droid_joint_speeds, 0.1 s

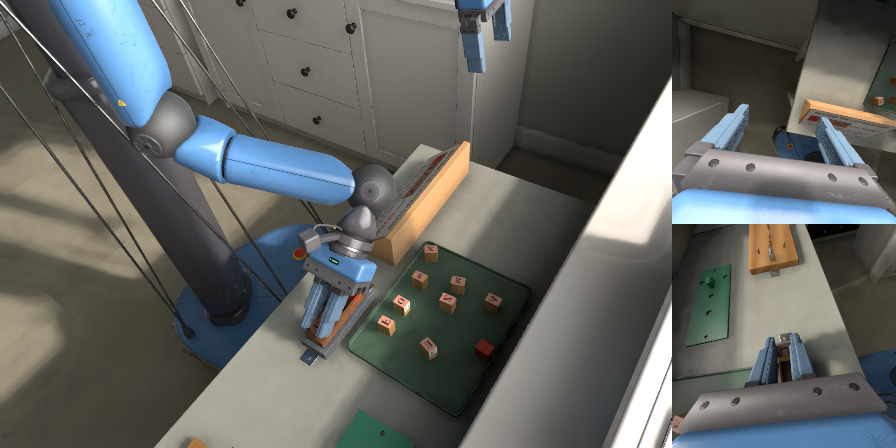R joints 12 -7 83 135 99 117, 259 -412 56, -46 -61 -64, -80 60 0, 21. L joints -22 27 83 2 -101 168, 582 1 230, 14 -9 -99, -57 -82 -1, 94. Torso joints 776. Base. Camera 400 -796 737, -12 64 -75, 99 1 -16

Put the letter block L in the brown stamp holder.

[0.00, 0.00, 0.00, 0.00, 0.00, 0.00, 0.62, 0.00, 0.00, 0.00, 0.00, 0.00, 0.00, 0.00, 0.000, 0.000, 0.000, 0.00]
